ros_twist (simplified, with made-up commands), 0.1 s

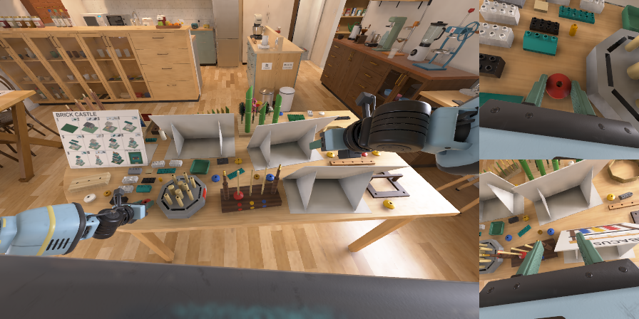R 490 -229 362, 66 9 -74, 14 -99 0, 60. L 459 447 18, 73 2 -68, 2 -100 -1, 43. Base. Head 3 45. Camera 111 4 672, 70 4 -71, 5 -100 0

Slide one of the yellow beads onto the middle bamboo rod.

right_twist: {linear: {x: 0.000, y: 0.000, z: 0.000}, angular: {x: 0.00, y: 0.00, z: 0.00}}
right_gripper: {position: 0.060}
left_twist: {linear: {x: 0.001, y: -0.024, z: 0.215}, angular: {x: 0.00, y: 0.00, z: 0.00}}
left_gripper: {position: 0.033}
cmd_vel: {linear: {x: 0.000, y: 0.000}, angular: {z: 0.00}}
head: {pan: 0.00, tilt: 0.00}
